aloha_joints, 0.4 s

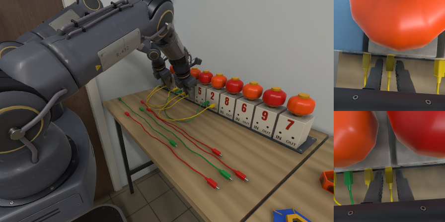R joints -21 78 7 51 -41 38 49, 681 98 52, 42 17 -89, 0 -98 -19, 21. L joints 11 58 8 71 -61 35 31, 680 292 50, 41 17 -90, 0 -98 -19, 21. Torso joints 495. Base. Camera 143 -515 379, 49 74 -46, 82 -57 -5
[0.191, 1.012, 0.139, 1.236, -1.061, 0.618, 0.547, 0.19, -0.364, 1.355, 0.124, 0.888, -0.709, 0.657, 0.857, 0.19, 0.495, 0.000, 0.000, 0.000]

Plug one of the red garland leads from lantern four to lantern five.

[0.176, 0.984, 0.127, 1.263, -1.060, 0.625, 0.581, 0.19, -0.387, 1.303, 0.108, 0.953, -0.721, 0.659, 0.926, 0.19, 0.495, 0.000, 0.000, 0.000]
